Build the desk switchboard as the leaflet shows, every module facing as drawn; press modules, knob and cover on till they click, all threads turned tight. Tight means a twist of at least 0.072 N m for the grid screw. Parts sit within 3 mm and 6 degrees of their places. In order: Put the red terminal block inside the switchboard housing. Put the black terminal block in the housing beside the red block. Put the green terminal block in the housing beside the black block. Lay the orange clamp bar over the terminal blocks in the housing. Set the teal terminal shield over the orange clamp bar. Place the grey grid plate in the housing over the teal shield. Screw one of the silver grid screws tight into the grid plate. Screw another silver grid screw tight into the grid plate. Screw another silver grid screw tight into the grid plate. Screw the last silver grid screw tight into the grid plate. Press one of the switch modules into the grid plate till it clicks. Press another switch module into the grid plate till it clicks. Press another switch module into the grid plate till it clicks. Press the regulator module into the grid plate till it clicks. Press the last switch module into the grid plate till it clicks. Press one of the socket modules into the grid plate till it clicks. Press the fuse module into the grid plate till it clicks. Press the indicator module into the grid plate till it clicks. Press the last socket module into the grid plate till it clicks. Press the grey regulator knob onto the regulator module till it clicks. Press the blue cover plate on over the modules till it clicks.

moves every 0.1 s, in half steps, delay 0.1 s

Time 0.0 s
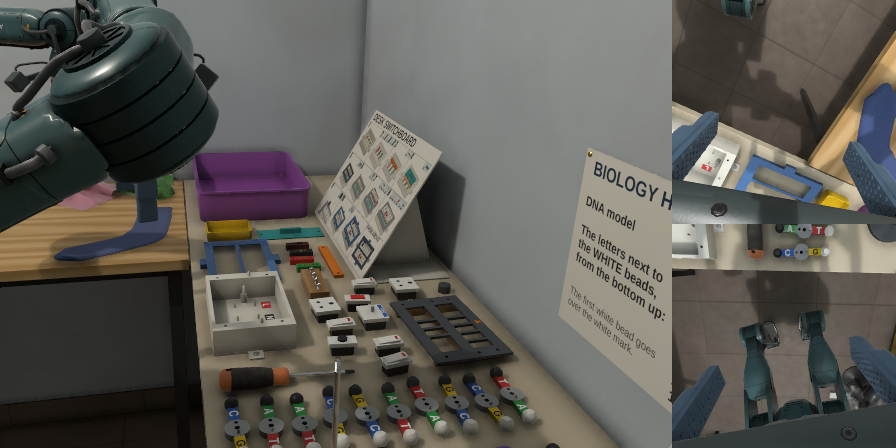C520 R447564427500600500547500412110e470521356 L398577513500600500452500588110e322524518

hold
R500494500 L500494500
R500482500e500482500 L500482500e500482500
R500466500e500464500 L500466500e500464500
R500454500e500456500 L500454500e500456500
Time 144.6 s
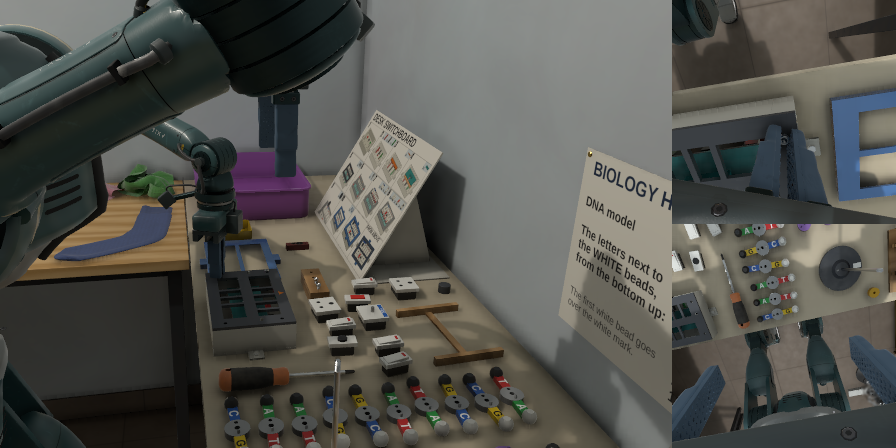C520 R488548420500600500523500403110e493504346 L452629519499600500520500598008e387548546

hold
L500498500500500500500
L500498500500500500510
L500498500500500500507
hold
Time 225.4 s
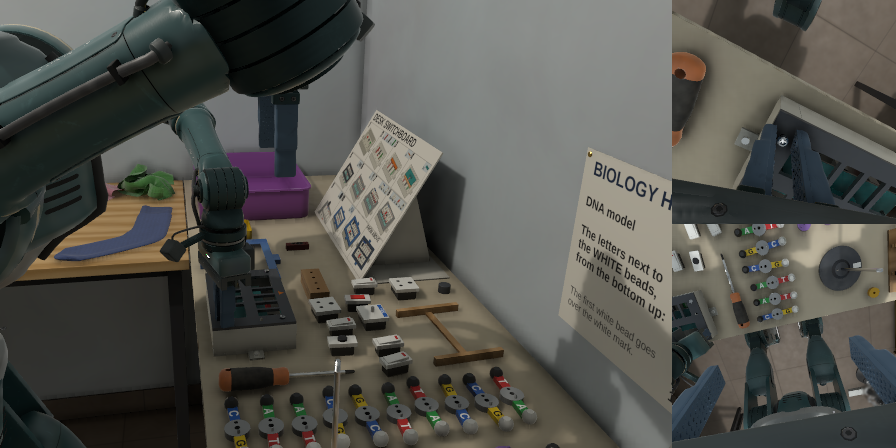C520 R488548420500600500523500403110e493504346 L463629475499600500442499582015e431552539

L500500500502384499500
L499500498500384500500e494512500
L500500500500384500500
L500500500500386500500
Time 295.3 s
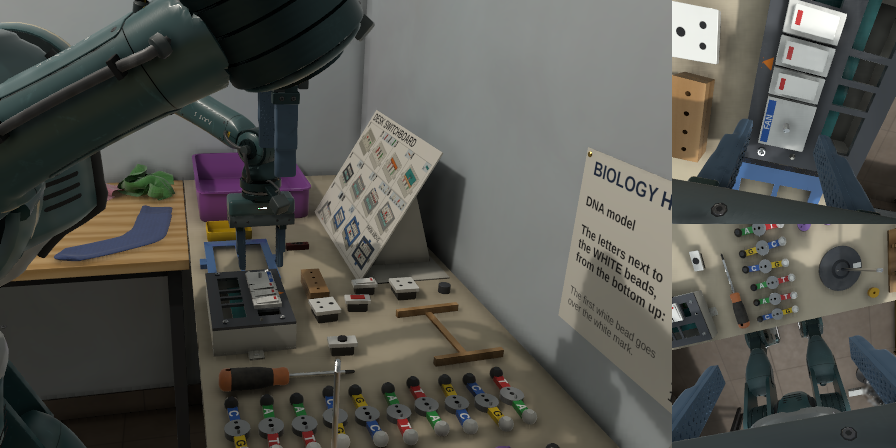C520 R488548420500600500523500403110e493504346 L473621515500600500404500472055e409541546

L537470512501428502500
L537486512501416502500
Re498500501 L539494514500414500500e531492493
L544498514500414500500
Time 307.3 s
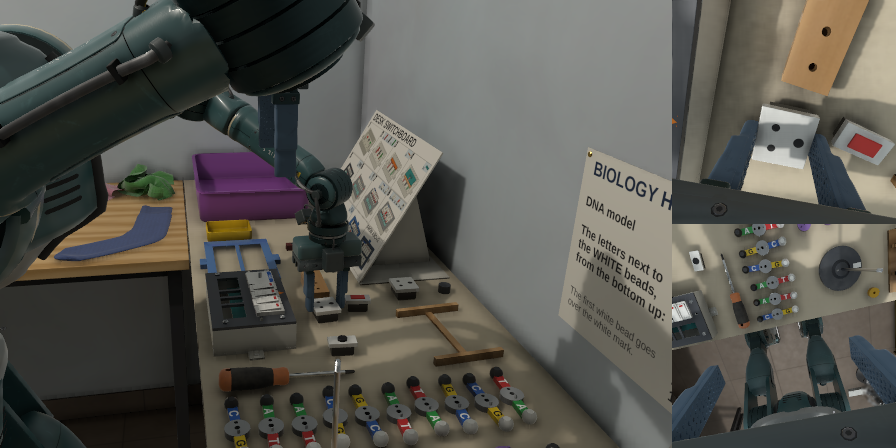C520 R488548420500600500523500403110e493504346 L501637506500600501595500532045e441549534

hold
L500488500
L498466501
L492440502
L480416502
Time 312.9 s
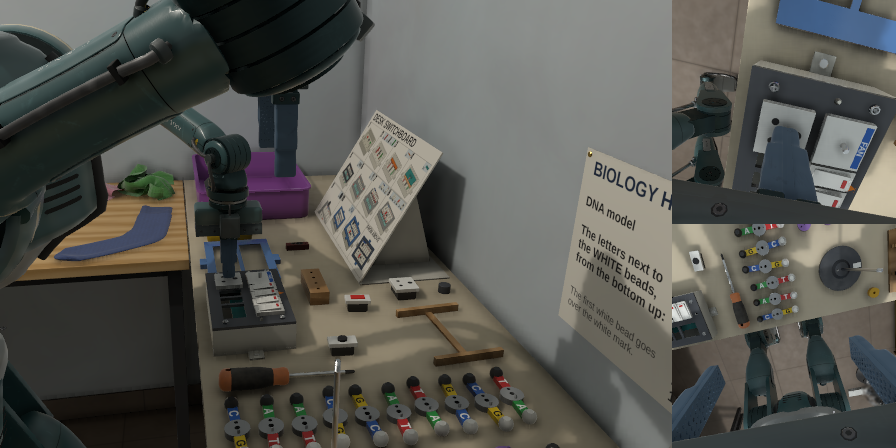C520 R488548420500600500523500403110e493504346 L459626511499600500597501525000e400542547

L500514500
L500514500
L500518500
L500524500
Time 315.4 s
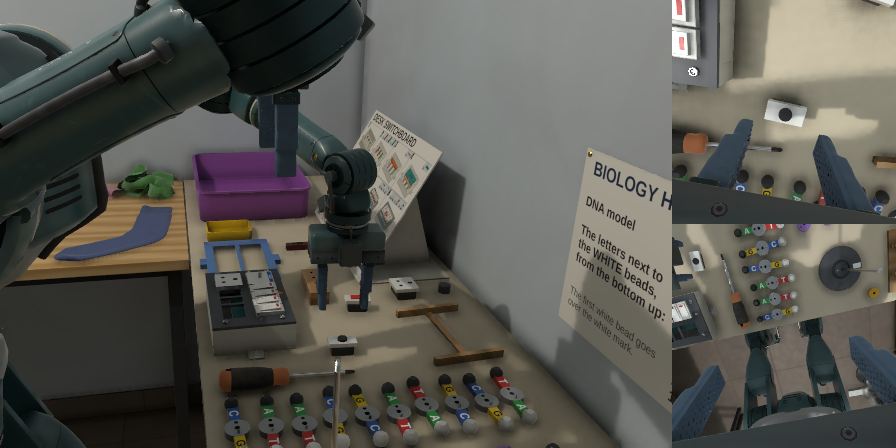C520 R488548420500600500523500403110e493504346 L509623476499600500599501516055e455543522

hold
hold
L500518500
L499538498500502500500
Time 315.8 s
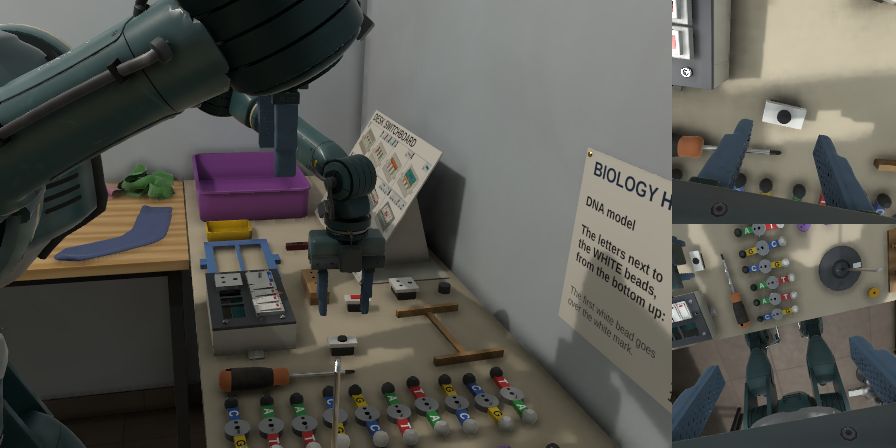C520 R488548420500600500523500403110e493504346 L509624476500600500599500516055e455544522

L499548498e507518490
L500548500
L502542499
L500534500
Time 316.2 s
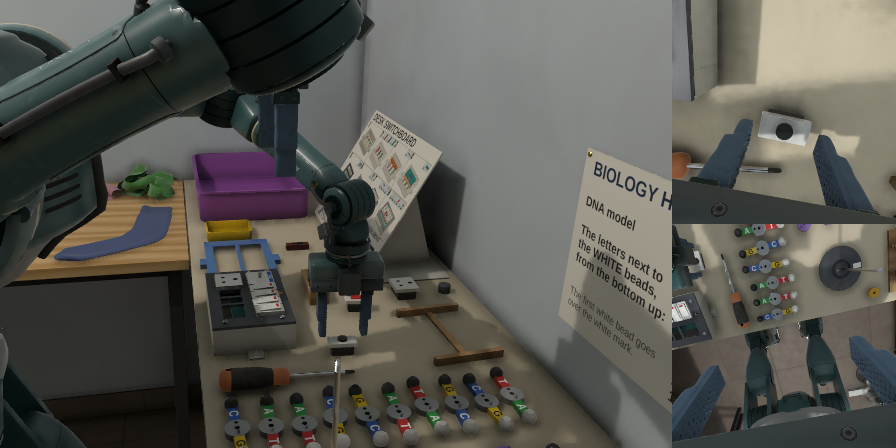C520 R488548420500600500523500403110e493504346 L509634476500600500599500515055e456548520

L500518500
hold
hold
L500500500500500500478
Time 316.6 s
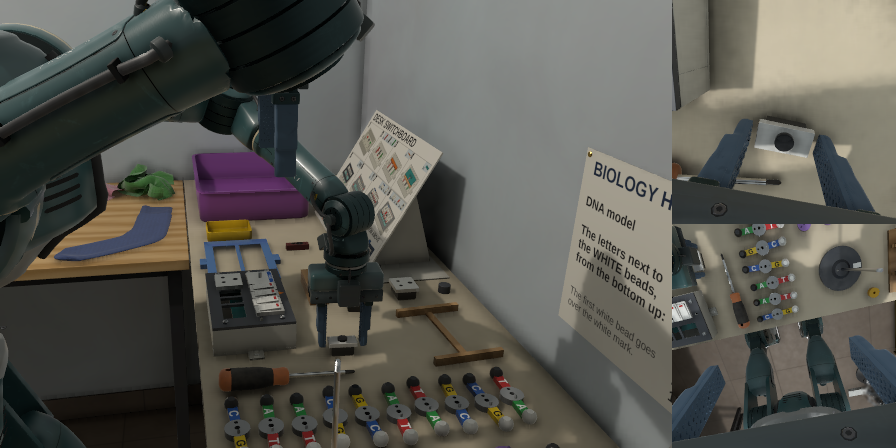C520 R488548420500600500523500403110e493504346 L509638476500600500599500515055e457551519

hold
hold
hold
L500496500
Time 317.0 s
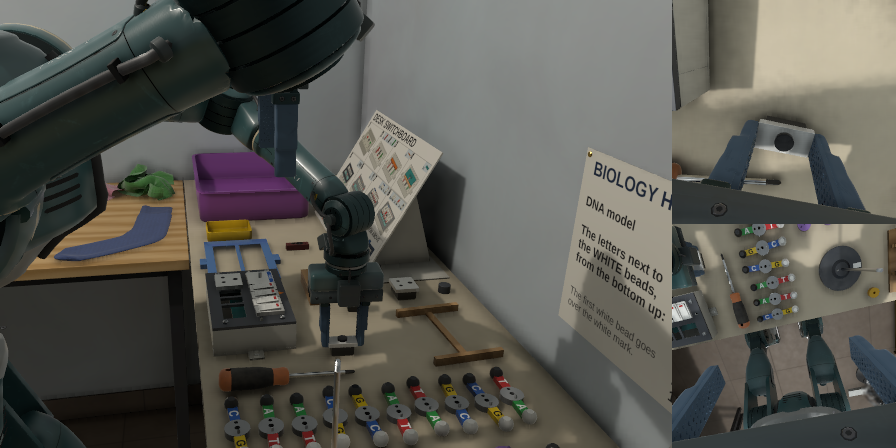C520 R488548420500600500523500403110e493504346 L509638476500600500599500515045e457551519

L498474501
L494448502
L482422509
L465406516
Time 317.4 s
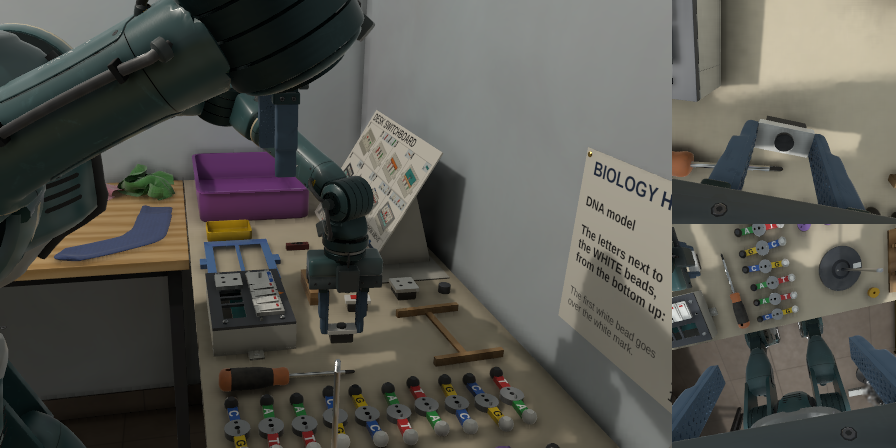C520 R488548420500600500523500403110e493504346 L508630477500600500599500515045e456548521

L441414525501496502500
L420434534501494502500
L405458540501492502500e423470558
L396480545501492504500
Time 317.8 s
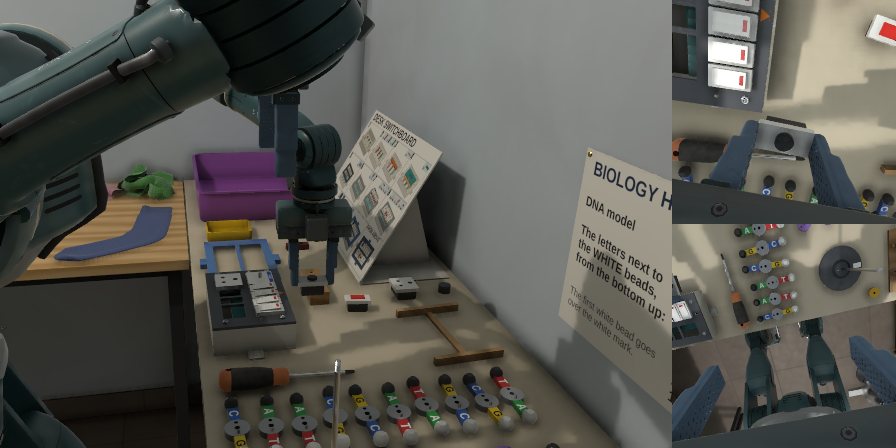C520 R488548420500600500523500403110e493504346 L494612482500600500598500518045e445538531

L392494546499494504500
L394502545499494504500
L407518537501494504500
L427534529501494502500
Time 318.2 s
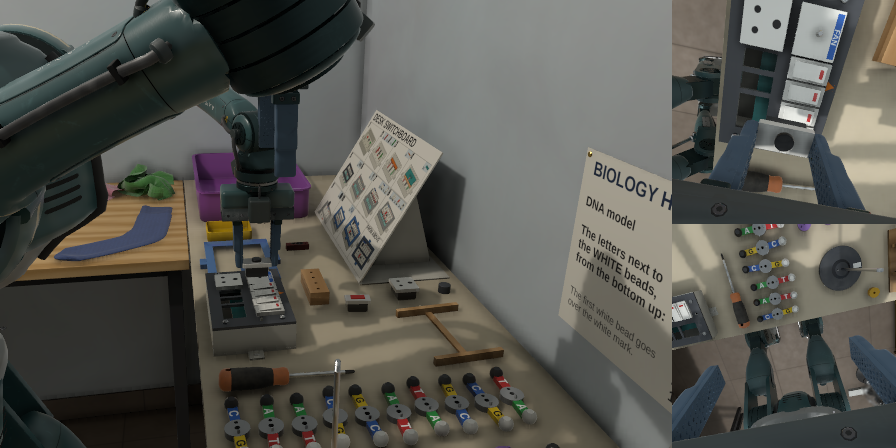C520 R488548420500600500523500403110e493504346 L471611492499600500597501524045e424537543

L457544517
L481544507
L494528502
L498510501
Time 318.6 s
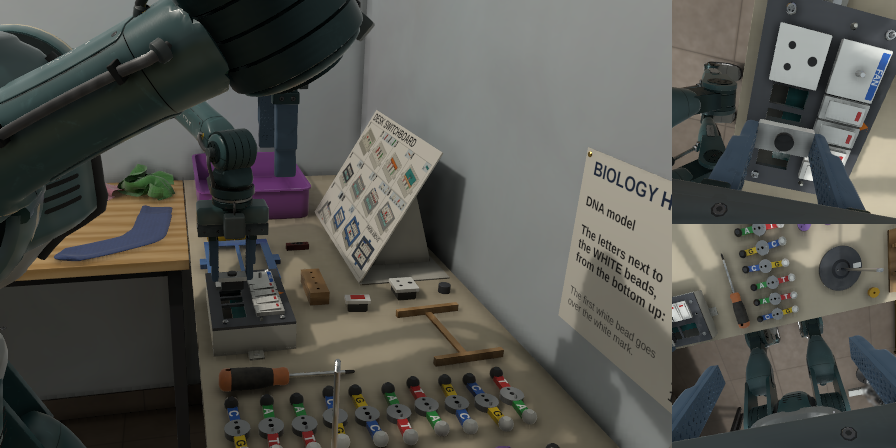C520 R488548420500600500523500403110e493504346 L463620495498600500597502525045e414541545

hold
hold
L499506498499500498500
L501512496501502498500
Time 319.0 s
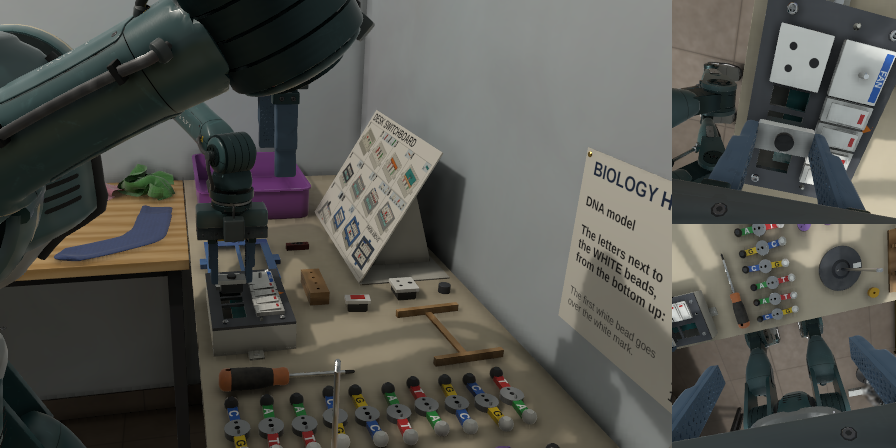C520 R488548420500600500523500403110e493504346 L463621495498600500597502525045e414541545

L501514498501502498500
L500514500e504496501
L500514500
L502512499
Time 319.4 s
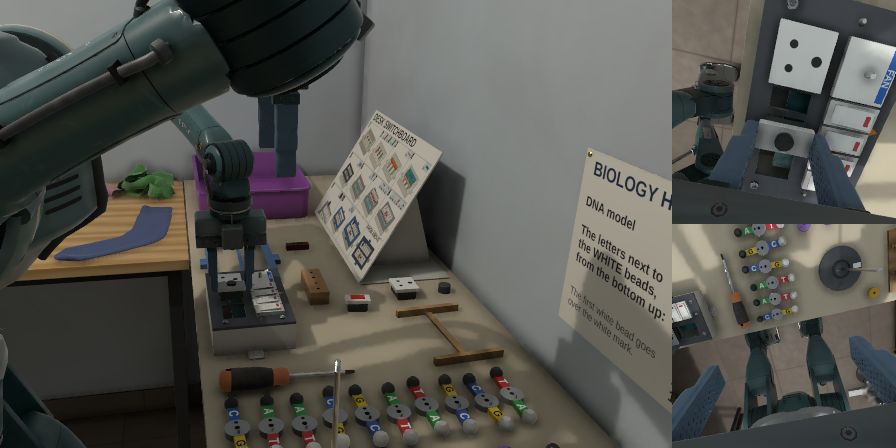C520 R488548420500600500523500403110e493504346 L463624495499600501597500524045e415542545

L500514500
L498516501
hold
L500506500
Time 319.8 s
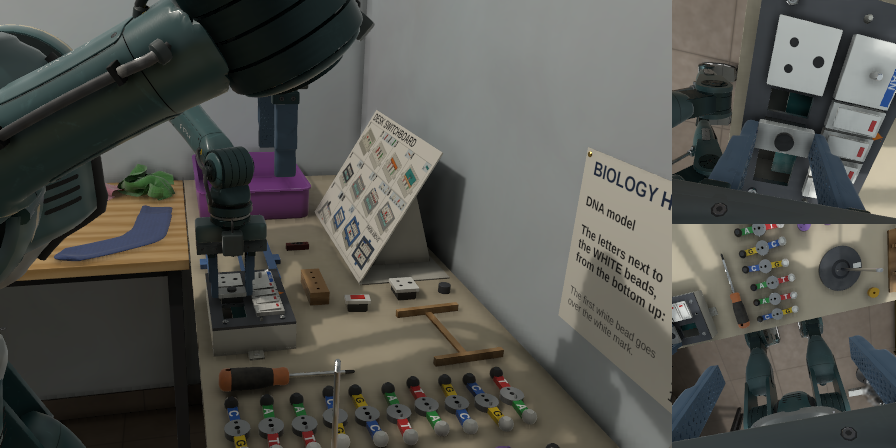C520 R488548420500600500523500403110e493504346 L463627494499600501597500524045e416542545

hold
hold
L500502500500500500510
L500502500500500500507
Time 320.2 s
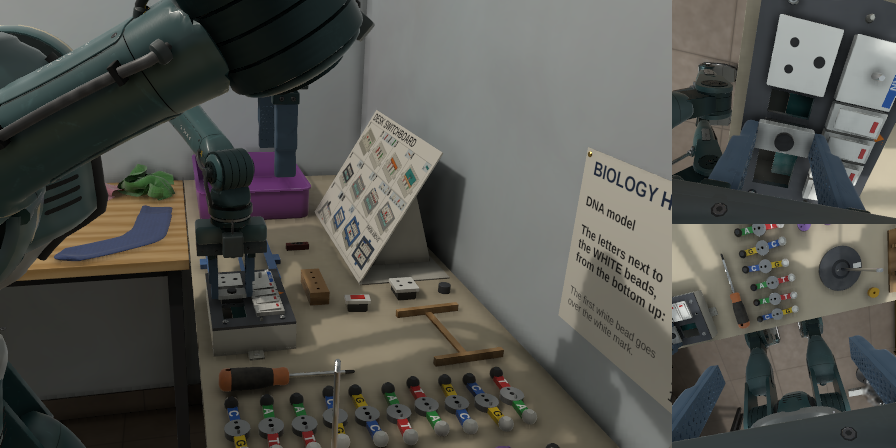C520 R488548420500600500523500403110e493504346 L463627494499600501597500524046e417543545

L500500500
hold
L500498500
L500494500
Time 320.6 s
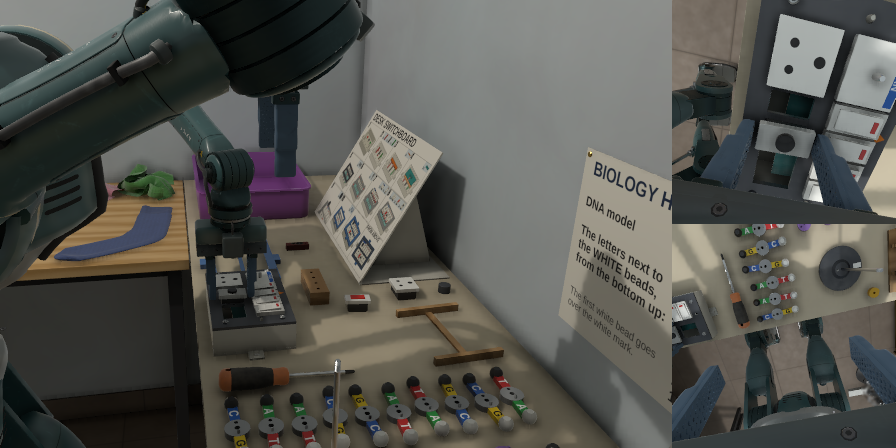C520 R488548420500600500523500403110e493504346 L463627494499600501597500524052e417543545

L500488500
L500486500
L501486502
L501492502
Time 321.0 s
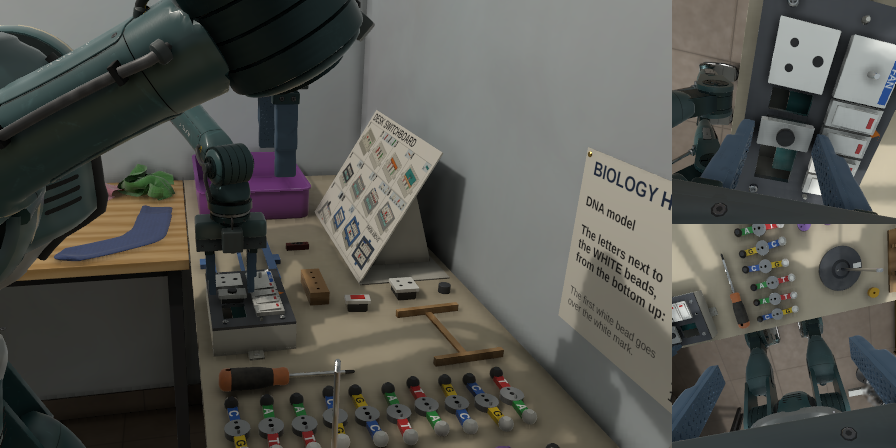C520 R488548420500600500523500403110e493504346 L463625494499600501597500524052e416542545

L500498500
hold
hold
L500500500500500500460
L500500500500500500460
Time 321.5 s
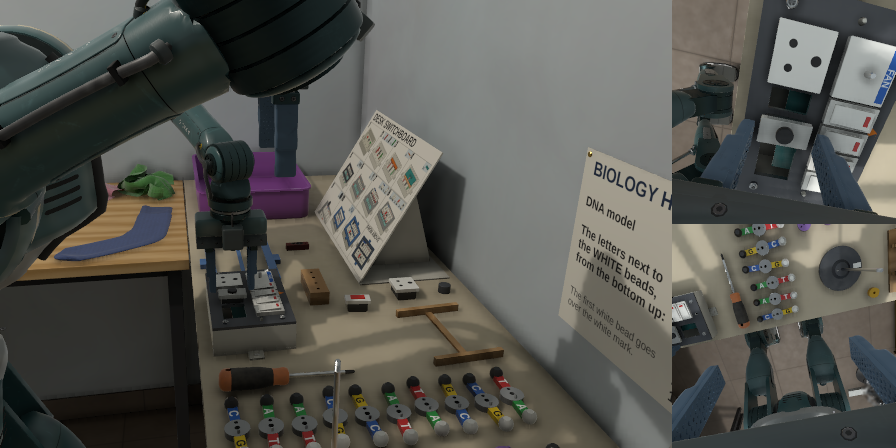C520 R488548420500600500523500403110e493504346 L463624495499600501597500524051e415542545

L500500500500500500460
L500500500500500500462
hold
hold
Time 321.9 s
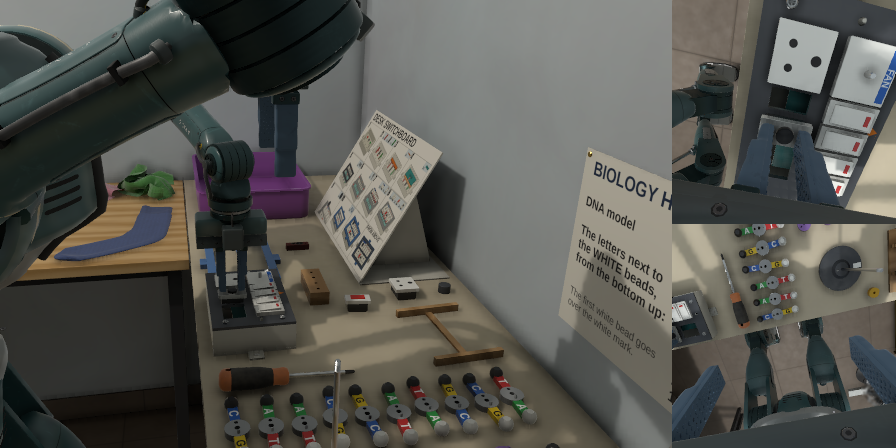C520 R488548420500600500523500403110e493504346 L463624495499600501597500524015e415542545

hold
hold
L500504500
L500508500
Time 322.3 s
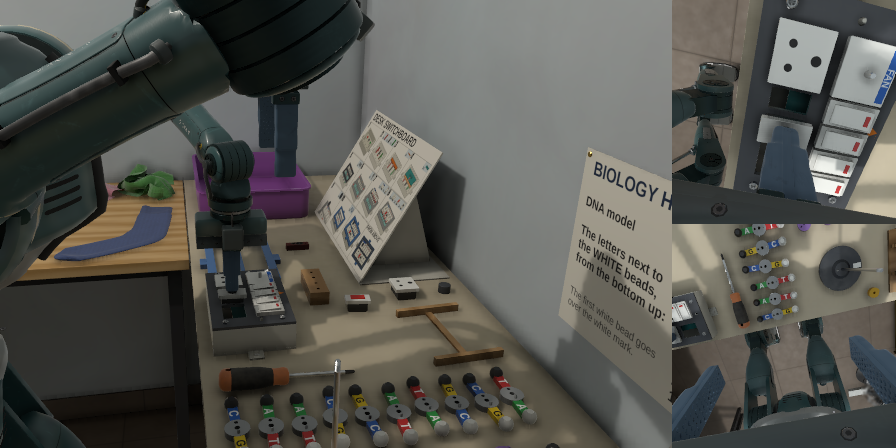C520 R488548420500600500523500403110e493504346 L463624495499600501597500524000e415542545

L498512501
L500516500
L500518500
L500520500
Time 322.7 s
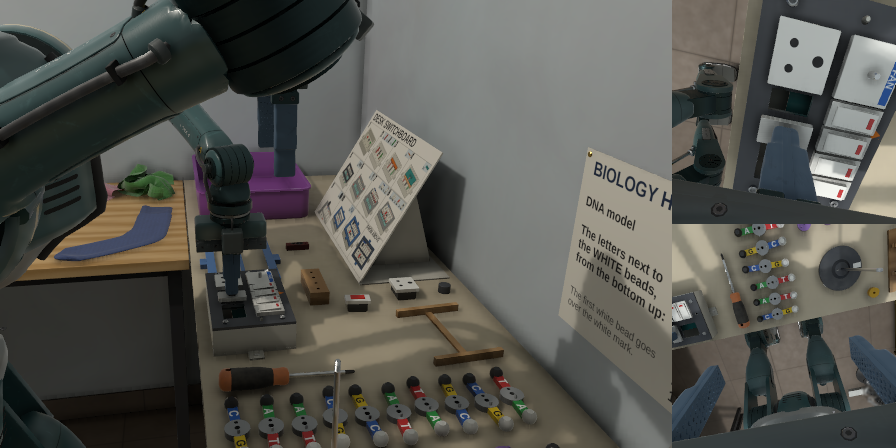C520 R488548420500600500523500403110e493504346 L463626494500600501597500524000e416542545

L500520500
L500524500
L500526500
hold
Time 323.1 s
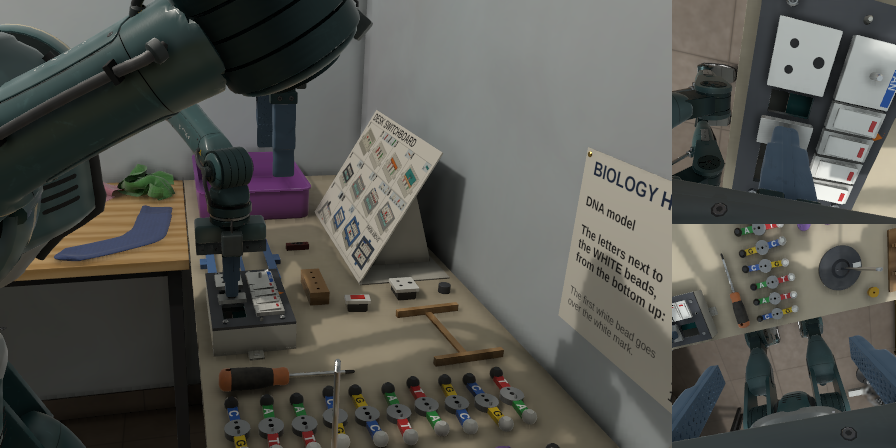C520 R487548419500600500523500403110e493504346 L463627495500600502597500524000e416543545

hold
L500500500498500501540
L505470503498500501540
L526436509500502500540
L551420517500504500540e510464497
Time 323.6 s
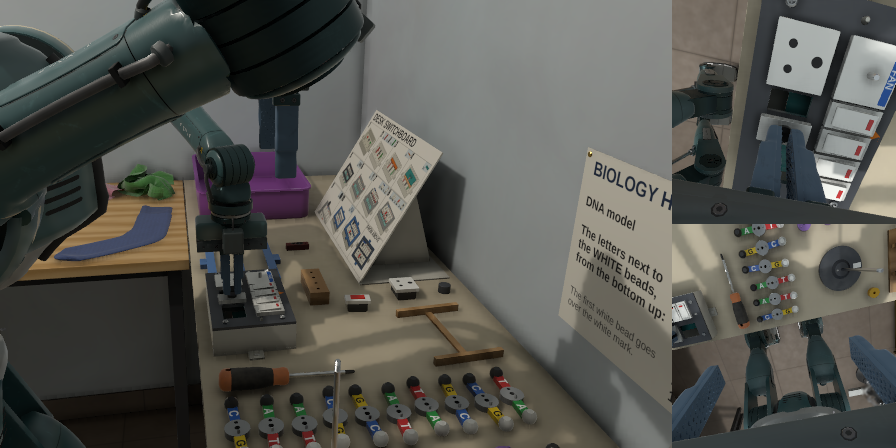C520 R488548420500600500523500403110e493505346 L463624495499600501597501524011e415542545

L583446526500506500535
L606480534500508500500
L612496536500508500500
L615498538499508498500
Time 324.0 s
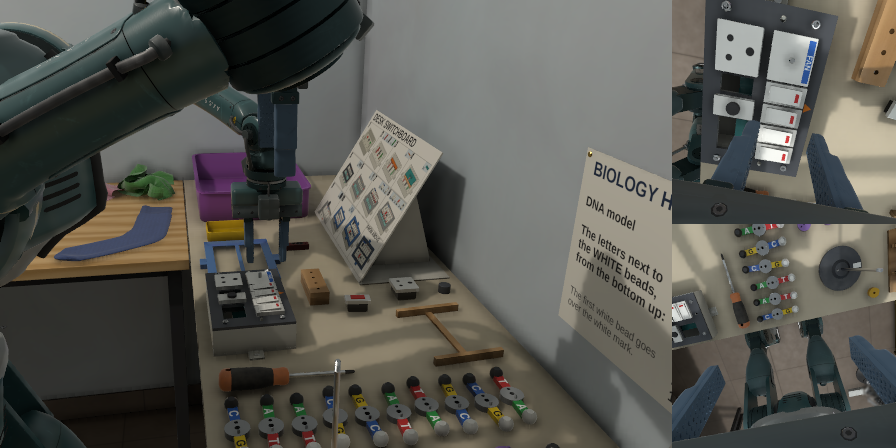C520 R488548420500600500523500403110e493504346 L480613501499600501598501520047e422537543

L615500538499510498500e571496465
L612504536499510498500
L601520533499508498500
L583542526499506498500
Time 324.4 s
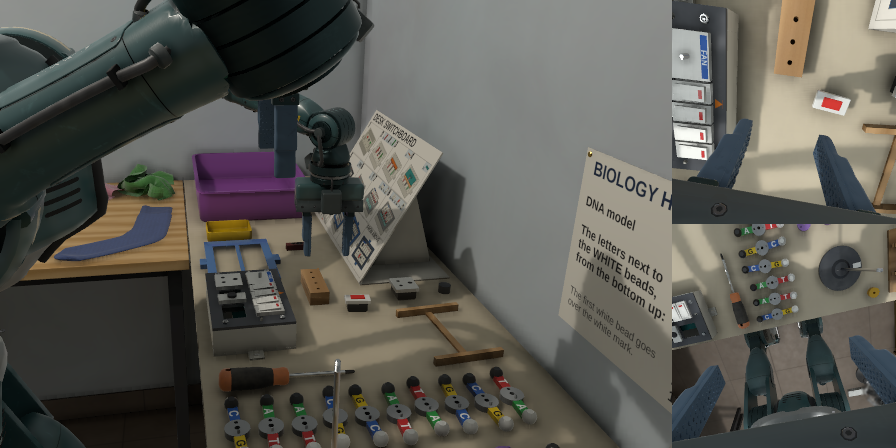C520 R488548420500600500523500403110e493505346 L505613509499600500599501513055e438537536

L551554517
L523552508
L507534504
hold
